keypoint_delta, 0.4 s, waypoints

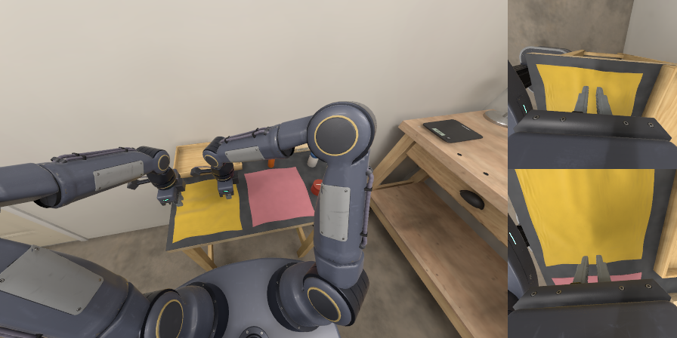R -97 558 343, 1 100 1, -18 0 98, 14. L -274 557 311, 0 100 1, -18 -1 98, 14. Base. Head -10 50. Camera 618, 0 77 64, 100 0 0

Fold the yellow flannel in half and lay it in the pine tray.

R502512500506501460492501539 L501512499492501539507501460 B500500500 E501500
